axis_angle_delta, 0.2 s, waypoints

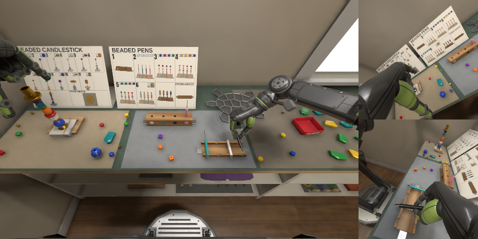R 412 -227 87, -38 4 -92, 9 100 0, 0, tips 14 35 124, 16 54 126, 7 45 62, -10 42 56, -22 42 51. L 339 319 368, 0 0 -100, -100 0 0, 72, tips 15 12 123, 16 -105 124, 6 -44 75, -10 -40 67, -21 -39 60. Base. Head 0 50. Camera 98 0 564, 64 0 -77, 0 -100 0

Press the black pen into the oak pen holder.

right position: -0.1 3.2 0.7; rotation: 0.00 -1.00 -0.01 8.7; thumb: 0.4 1.3 -0.4; index: 0.3 -1.5 -0.6; middle: 0.0 0.0 0.0; ring: 0.0 0.1 0.0; little: 0.0 0.0 0.0
left position: 0.0 0.0 0.0; rotation: 0.00 -0.98 0.18 0.1; gripper: 7.2; thumb: 0.0 0.0 0.0; index: 0.0 0.0 0.0; middle: 0.0 0.0 0.0; ring: 0.0 0.0 0.0; little: 0.1 0.0 0.1
base: 0.0 0.0 0.0
